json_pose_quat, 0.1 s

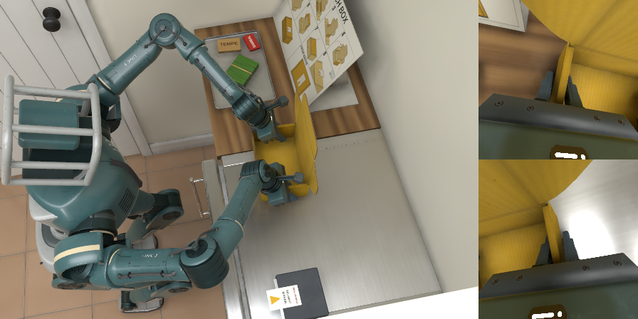R 579 -81 22, 52 -2 -86, -6 -100 -1, 18. L 591 118 22, 52 -3 -86, -6 -100 0, 22. Base. Camera 373 -557 1262, 5 44 -89, 98 -18 -3
{"right": {"position": [0.579, -0.081, 0.022], "rotation": [0.003, 0.963, -0.031, 0.269], "gripper": 0.018}, "left": {"position": [0.591, 0.118, 0.022], "rotation": [0.009, 0.963, -0.027, 0.268], "gripper": 0.022}, "base": [0.000, 0.000, 0.000]}

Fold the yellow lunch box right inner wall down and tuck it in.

{"right": {"position": [0.584, -0.082, 0.008], "rotation": [0.005, 0.962, -0.031, 0.273], "gripper": 0.050}, "left": {"position": [0.595, 0.120, 0.006], "rotation": [0.004, 0.961, -0.024, 0.276], "gripper": 0.062}}
